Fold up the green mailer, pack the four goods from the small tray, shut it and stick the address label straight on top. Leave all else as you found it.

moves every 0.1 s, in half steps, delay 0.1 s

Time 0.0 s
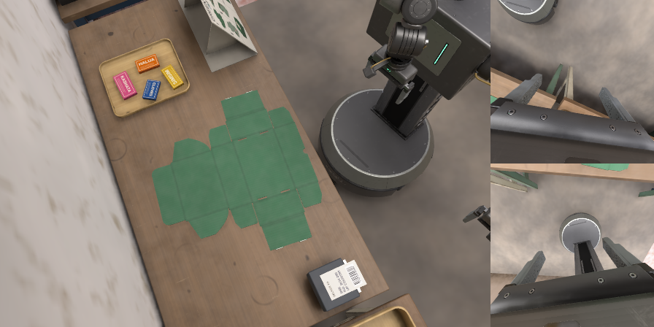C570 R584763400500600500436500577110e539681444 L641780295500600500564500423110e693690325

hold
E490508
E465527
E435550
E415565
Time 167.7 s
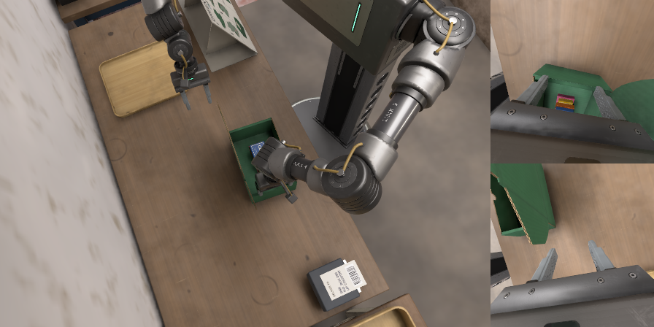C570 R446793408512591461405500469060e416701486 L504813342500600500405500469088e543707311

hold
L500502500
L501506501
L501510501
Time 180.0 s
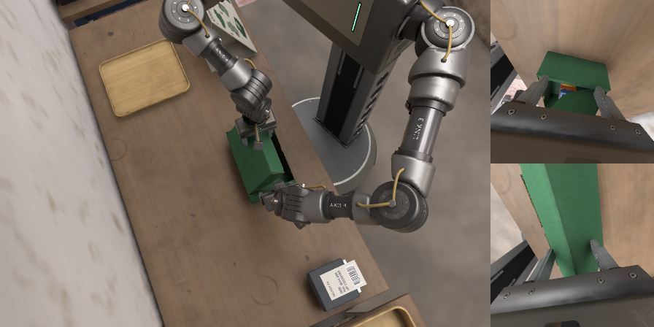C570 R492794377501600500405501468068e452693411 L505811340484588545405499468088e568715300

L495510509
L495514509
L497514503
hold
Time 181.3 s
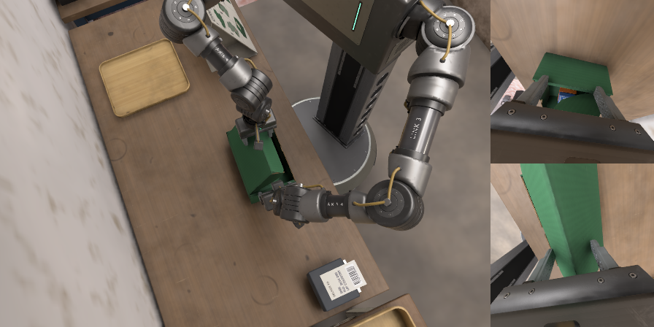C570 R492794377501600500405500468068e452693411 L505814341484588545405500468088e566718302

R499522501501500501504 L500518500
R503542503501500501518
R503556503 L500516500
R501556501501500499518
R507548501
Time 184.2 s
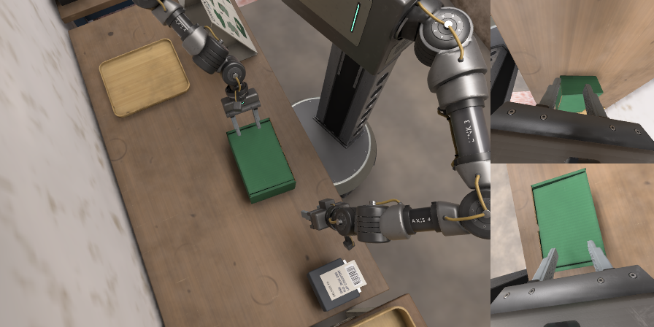C570 R484803389520582446405502468050e423721462 L533805319459585532411469466044e614709296

L595496435489496528500
L594496433489496528500
L592494435487496526500
L590490441486496528500
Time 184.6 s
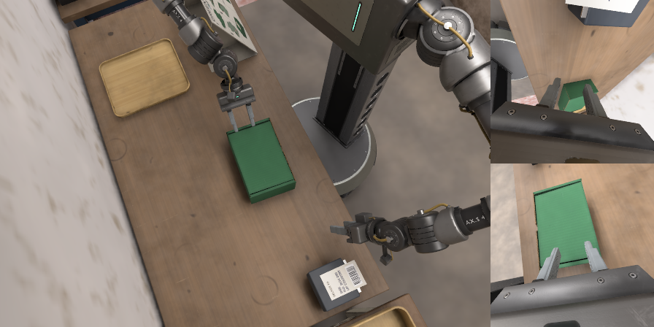C570 R482802390521577439405500468046e422724472 L552803306442578524419450468044e637705303

L591490442486496528500
L591494439489496528500
L581504433489496528500
L559518430489496528500
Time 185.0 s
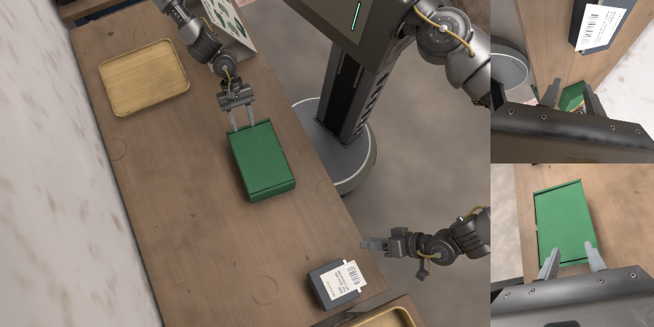C570 R482802391521577439405500468046e422724472 L571801294428567516431433472044e650702310

L508542440493498517500
L458556457e434564471
L448542478e443546477
L473518492e474518490
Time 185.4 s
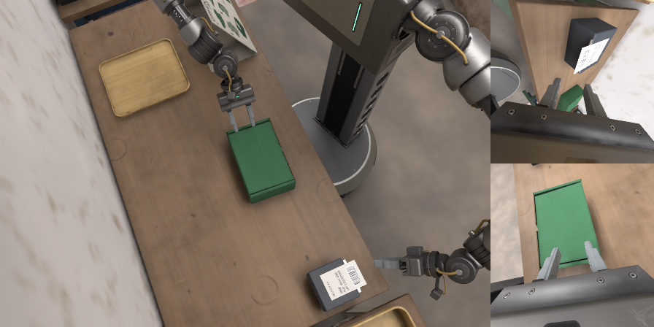C570 R482802390520577439405500468046e422724472 L575808282420558512441423475044e644711308

hold
hold
hold
hold
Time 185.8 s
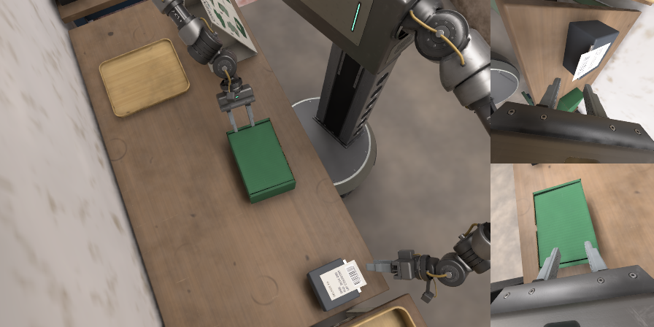C570 R482802390521577439405500468046e422724472 L572811281420558512441424474044e640713307

hold
R496502499 L499500499
R497500500 L499500499
hold
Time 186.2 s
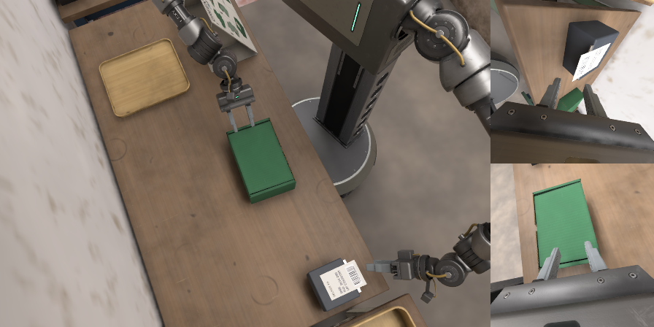C570 R481802390521577439405500468046e422724472 L572811281420558512441424474044e640713307

hold
hold
L486508495
R499500501 L471516490
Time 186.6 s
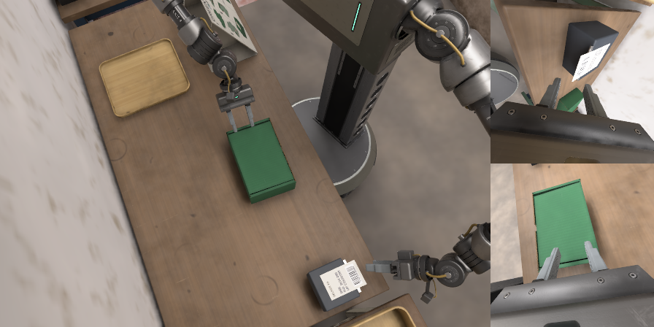C570 R481802390521577439405500468046e422724472 L572811281420558512441424474044e640713307

L464516487
L466512484
L465506485
L468502488499500499460
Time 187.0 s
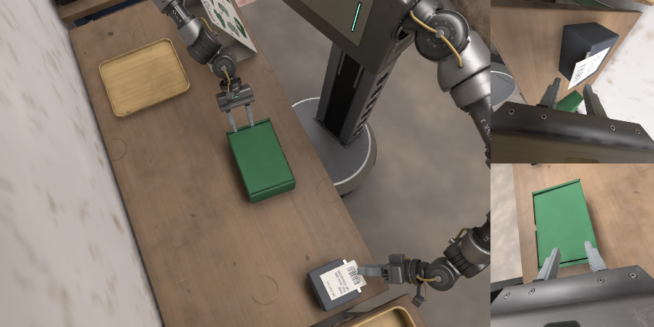C570 R481802390521577439405500468046e422724472 L565814278420558512441424474044e635717305

L480498493499500499460
L491494495499500501460
L499492499500500500465
L490490496
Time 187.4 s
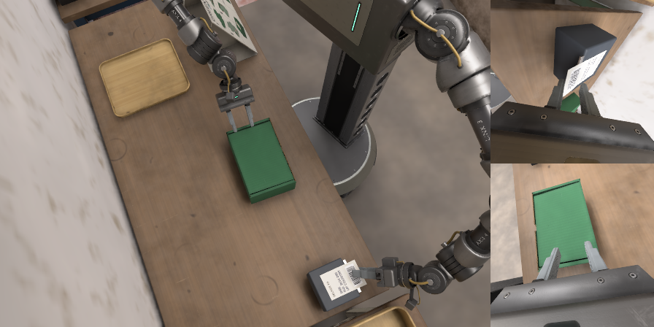C570 R481802390521577439405500468046e422724472 L562814277420559512440424474021e633718304

L484492494
L490504496
L486494495
L487482494
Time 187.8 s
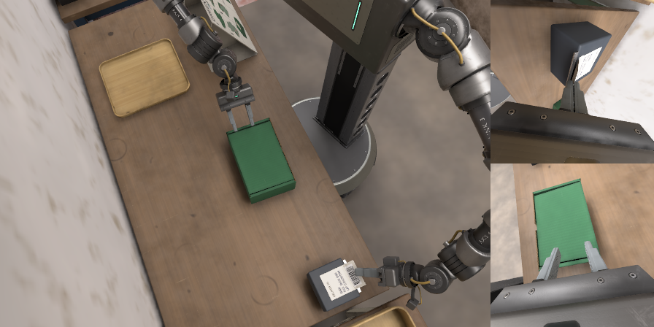C570 R481802391521577439405500468046e422724472 L561811276420558511441423475000e634716304

L488468495503500497500
L488458495501500496500
L486452495502500494500
L487448494502500494500
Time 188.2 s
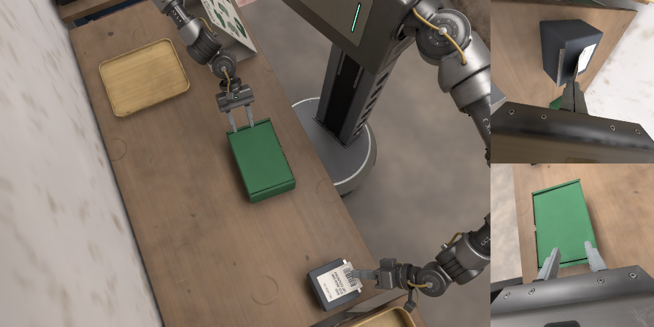C570 R481802390521577439405500468046e422724472 L558806275421560512439425474000e634712303

L490444496502500494500
L499438499502500494500
L519426509502500494500
L536420516
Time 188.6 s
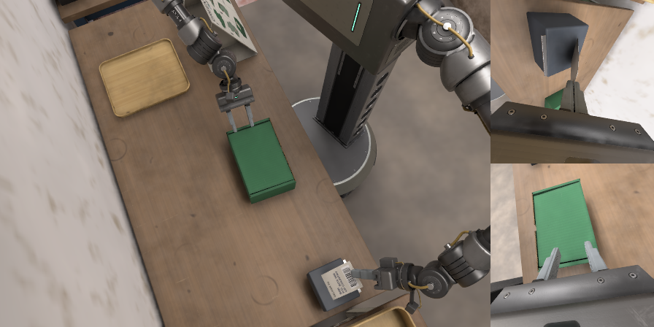C570 R481802390521577439405500468046e422724472 L556795274423563513436428473000e639704304

L532444515
L515478508
hold
hold
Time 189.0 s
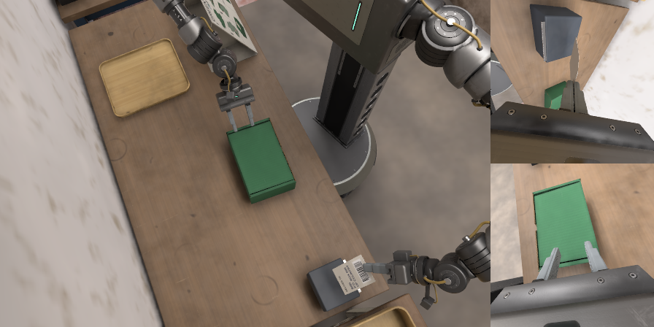C570 R481802390521577439405500468046e422724472 L562783277424564513435429472000e648699309

hold
L475500537500502500500
L451500574
L435500595500502500500
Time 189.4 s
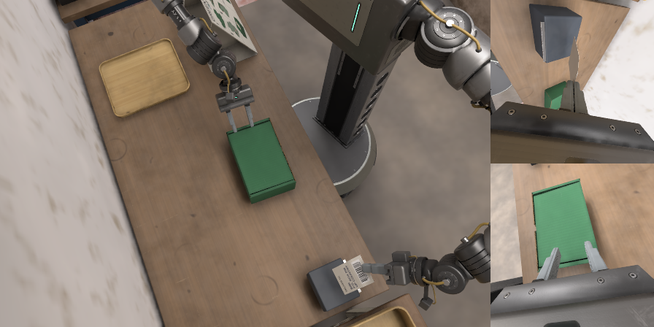C570 R481802390521577439405500468046e422724472 L560784278424564513435429472000e648699308

L436500593500502500500
L435500592
L436500593501502501500e471506482
L438500592501504501500
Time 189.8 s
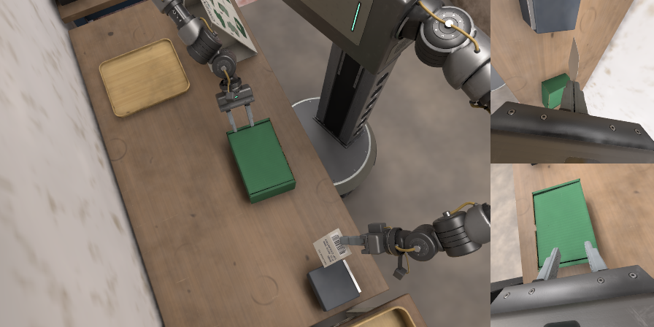C570 R481802390521577439405500468046e422724472 L547784298424564514435429473000e646700307

L438498592
L438502592499502501500
L436502593499502501500
L438502592
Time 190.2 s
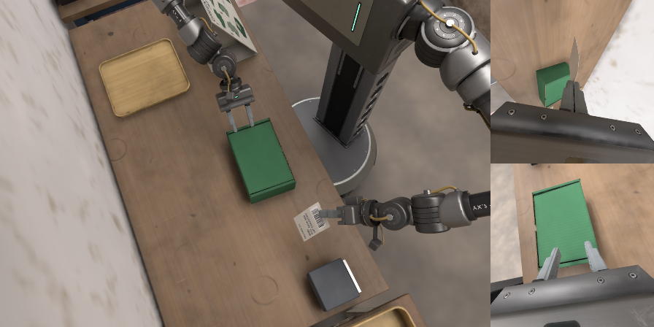C570 R481802390521577439405500468046e422724472 L534784316424563516435429474000e637702303

L438500592500502500500e422530476
L438500592500504500500e416530477
L436500590e410536481
L436500590500502503500e404540487
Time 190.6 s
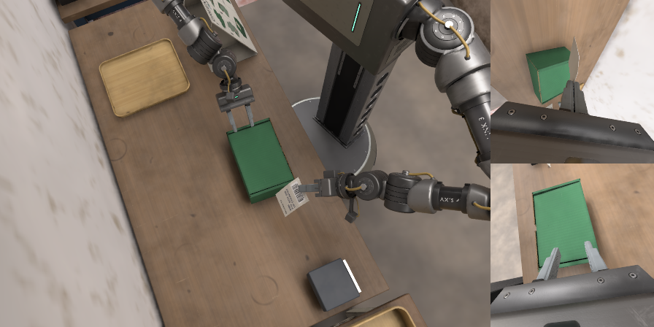C570 R481802390521577439405500468046e422724472 L521785335424563517435428476000e623708298

L436500593500502503500
L438502592
L436502593500502500500
L438502592499502501500
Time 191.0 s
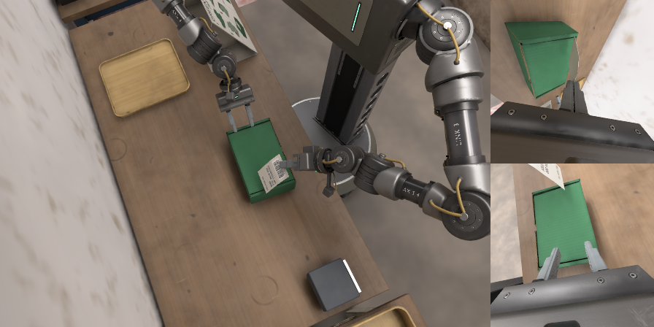C570 R481802390521577439405500468046e422724472 L510785351424563518435428477000e602717297

L441506584499504501500e392542522
L461524559
L482540527
L501550508
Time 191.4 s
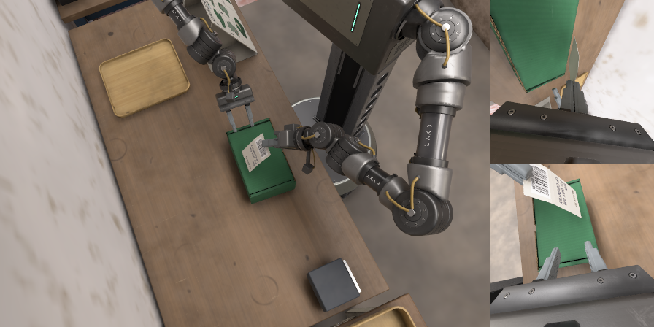C570 R481802390521577439405500468046e422724472 L496787370424562519435427478000e582726300

L509546502
L517542505499500504500
L522538506498500509500
L523538507498500509500
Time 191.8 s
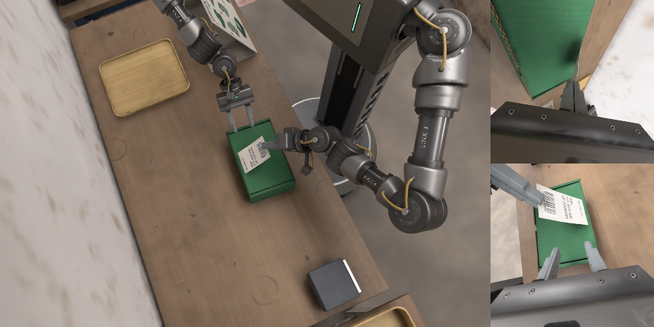C570 R481802390521577439405500468046e422724472 L498796371424562519435427479000e585735304

L523536507496498510500e534544525
L519538506497498513500e530544527
L516538506497500513500e531544528
L513538503495500514500e529542528
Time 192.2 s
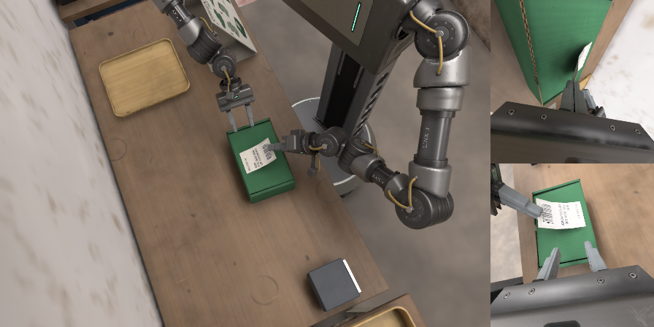C570 R481802390521577439405500468046e422724472 L502804373419556517441422480000e592744309

L509532502494500513500e523536526
L506520502e514522518
L501506501499500504500e506510508
Le500502503
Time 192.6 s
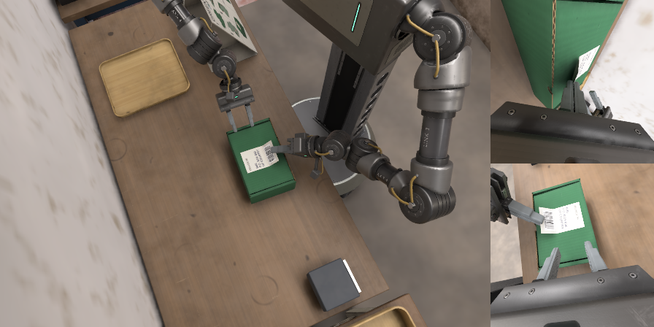C570 R481802390521577439405500468046e422724472 L504810373415550516448417483000e597751314

L500502500
hold
R507506480
R519514445499502501500
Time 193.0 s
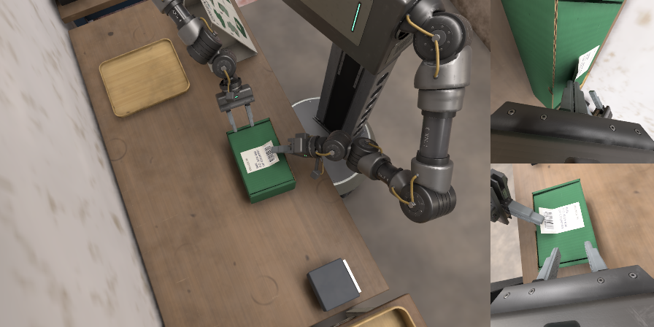C570 R481802390521577439405500468046e422724472 L504810373414549516448416483000e597752314

R530520417
R534522407499500504500e534518404
R528526426
R516532455
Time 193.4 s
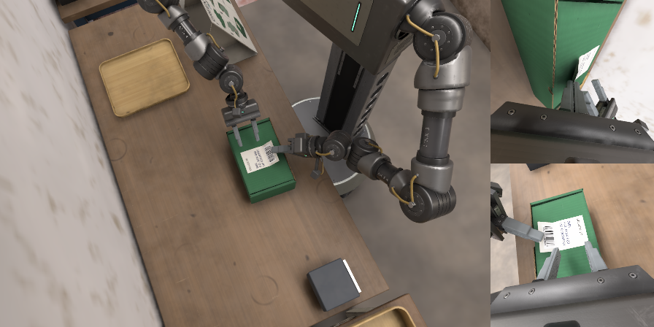C570 R486806376519576438405499468046e427728458 L504810373415549516448416483000e597752314

R505536483
R498530496
R500520503
R499510501
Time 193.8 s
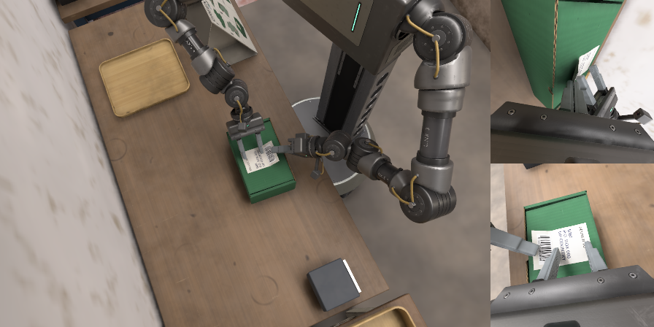C570 R488812370519576438405498468046e431732452 L504810373415549516448416483000e597752314

R500510500501500501500
hold
hold
L497500500501500499516
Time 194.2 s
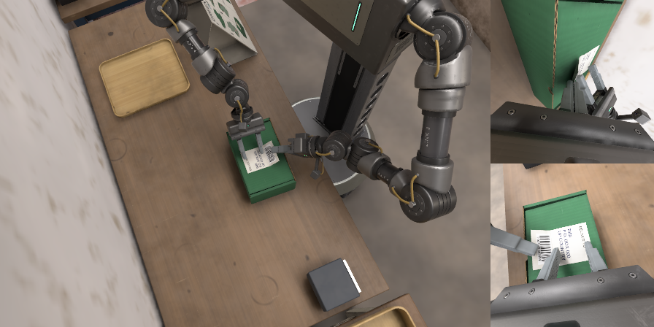C570 R488812370518576438405497468046e431733452 L504810373414549516448416483000e597752314

L496498499
L494494500
L497492497500500500540
L514484493501500499540
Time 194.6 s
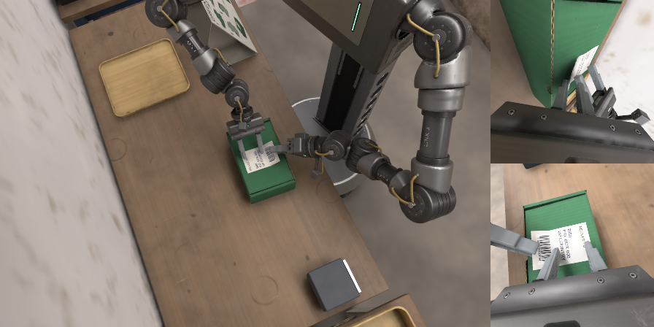C570 R488812370518576438405497468046e431733452 L503810373415550516448416483023e597751314

L533480484504502496536
L543484461515512484500
L539486435527520473500
L530482415533524465500e503360428
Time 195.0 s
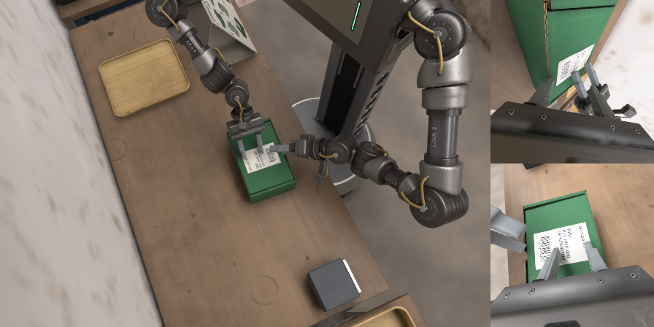C570 R488812370518576437405497469046e431733452 L508805369418552524443420480066e600745309

L525478415533522463500e497374446
L521476407520512462500e499392462
L519478397505500461500e500408473
L516478389493492462500e492416479
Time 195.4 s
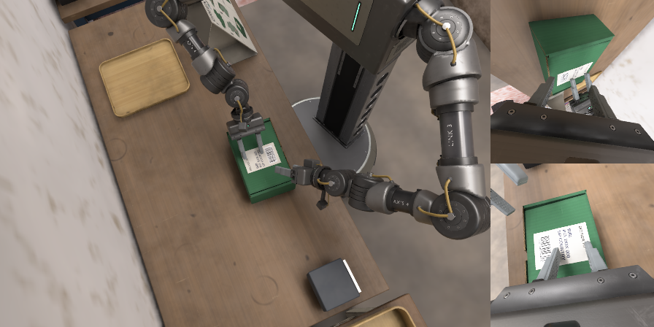C570 R488812370518576438405497468046e431733452 L513801351436564542424441474066e601720297

L516478383491488462500
L514478382489488461500
L513478389489488464500
L507484429491492476500
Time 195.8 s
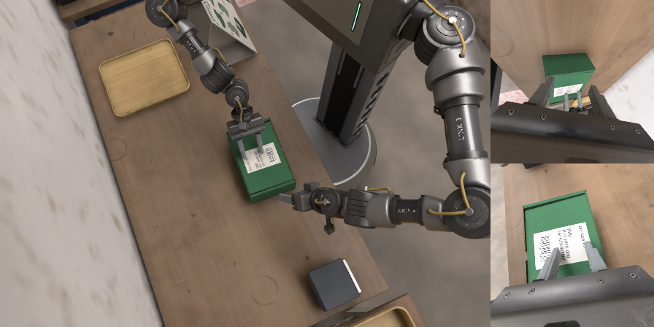C570 R488812370518576438405497468046e431733452 L516797332450579535414458472066e600705294

L502494467
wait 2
L499500499
R500506500
R500496500
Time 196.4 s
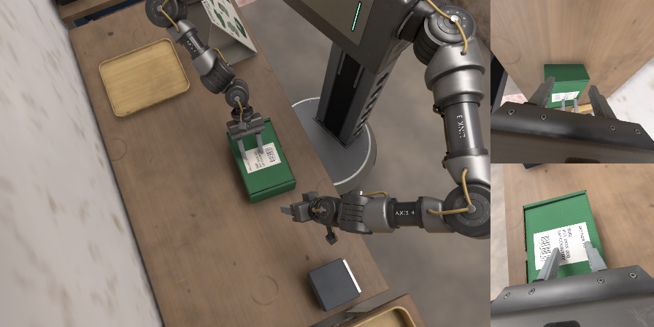C570 R488812370518576438405497468046e431733452 L517795323457585530411466470066e598700293

R510492504
R526492510
R530502511
R519512509e507510495
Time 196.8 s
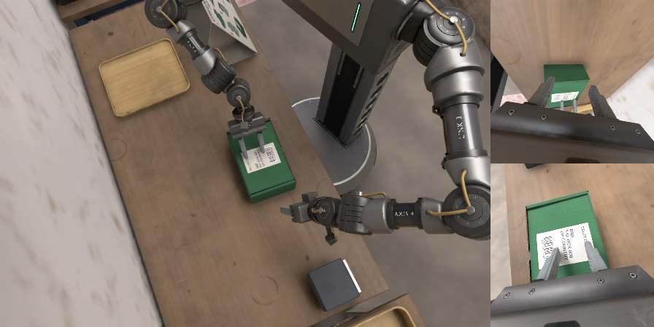C570 R490812371518577438405497468046e431733452 L517795322457585530411466470066e598700293

R506516502
R499510499
hold
hold
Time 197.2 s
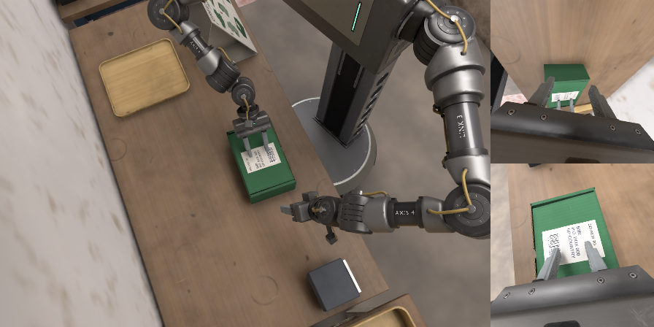C570 R493813372518576438405497468046e432734451 L517795323457585530411466470066e598700293

R500502500
R501494501
R516492506
R530494511
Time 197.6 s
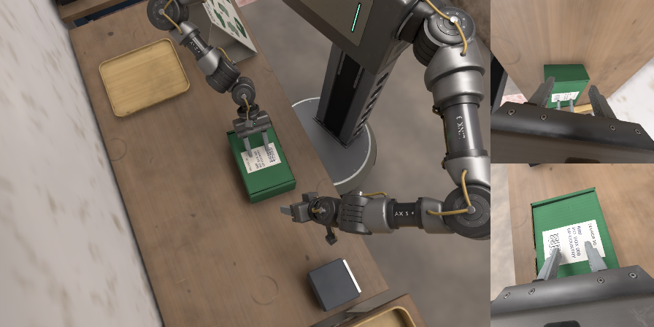C570 R493812372518577438405497468046e432734451 L517795322457585530411466470066e598700293

R529506510
R513516503
R500514500
hold
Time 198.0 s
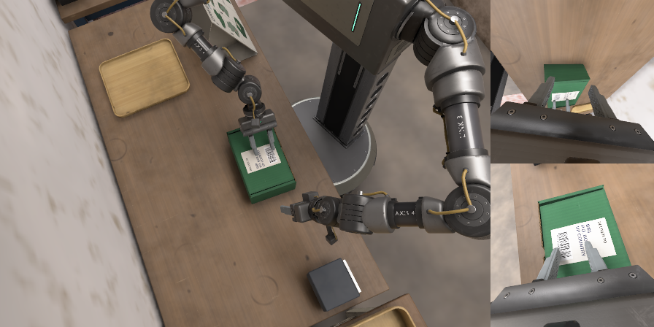C570 R497813373518576438405497468046e434736451 L517795322457585530411466470066e598700293

hold
R492474509501500499519e486474501
R481442521
R463436542
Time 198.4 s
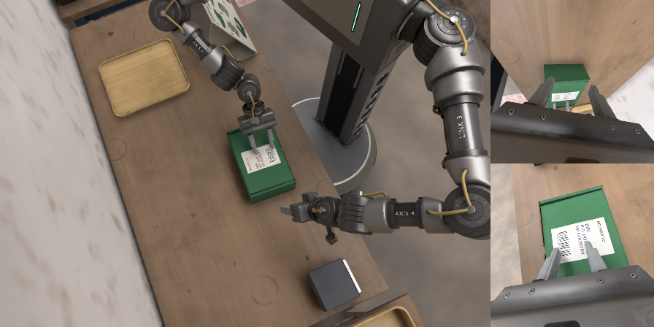C570 R496810374518576438405497468049e433735451 L517795322457585530411466470066e598700293

R449458567501500499500
R441474579e457464590
R435476579e461460599
R437478578501500499500
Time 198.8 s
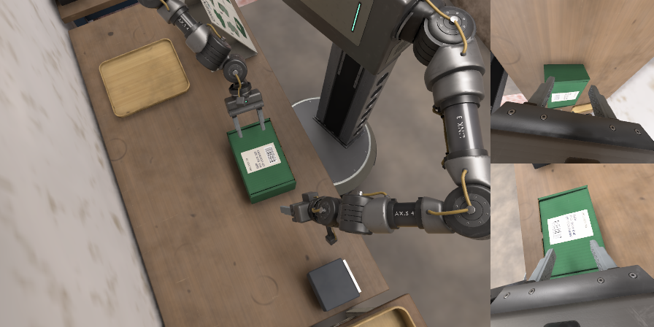C570 R486801387519576438405498469065e424726464 L517795322457585530411466470066e598700293

R438478576
R440476577500500497500
R444478573500500497500
R463486548
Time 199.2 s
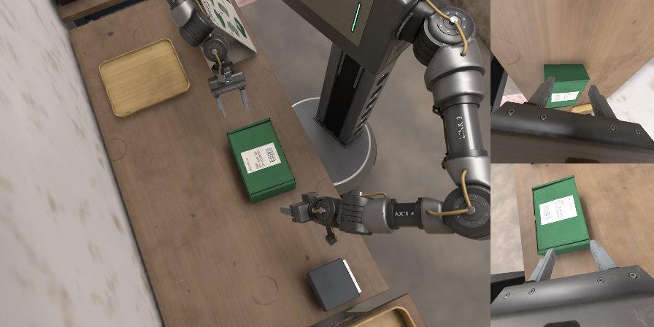C570 R473796403520576439405499469065e419719486 L517795322457585530411466470066e598700293

R484494518
hold
hold
hold
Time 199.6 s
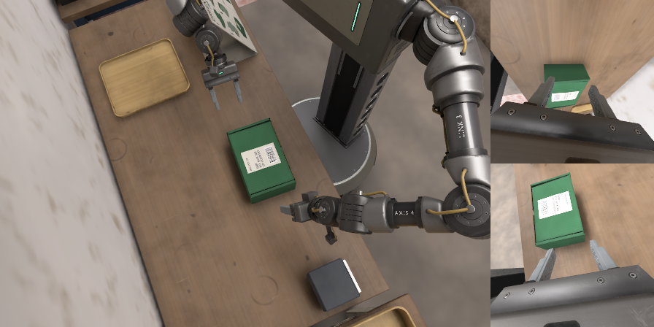C570 R470795407520576439405500469065e419716495 L517795323457585530411466470066e598700293

hold
hold
R500500503
R501500501
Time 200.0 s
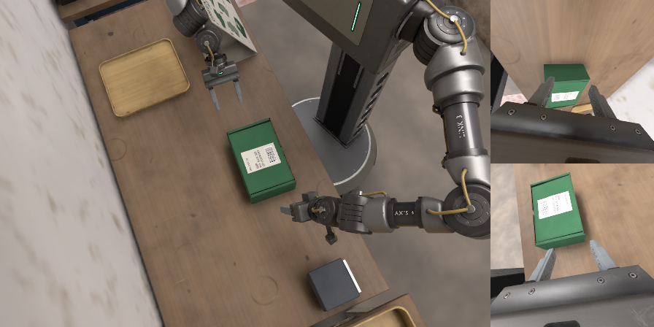C570 R470795407520576439405500469065e419716495 L517795323457585530411466470066e598700293

R501500501
hold
hold
L481510537512502492460
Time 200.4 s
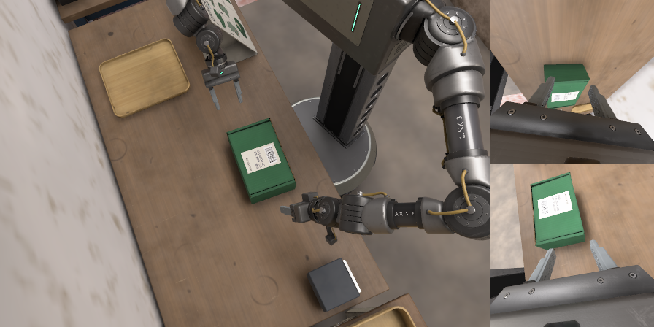C570 R470795407520576439405500469065e419716495 L517795322457585530411466470066e598700293

L462522573523504486460e419516504
Re498494493 L449528591527504481460
L448526592527504481469
L450522592529504483500
